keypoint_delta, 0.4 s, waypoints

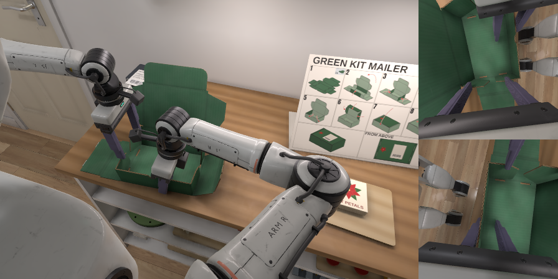R -129 630 393, -20 98 5, 24 0 97, 40. L -244 562 497, 1 100 3, -25 3 -97, 97. Base. Camera 647, 0 75 67, 100 0 0

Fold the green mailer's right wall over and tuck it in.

R501511503498499491500502500 L496516487504496516492504469 B500500500
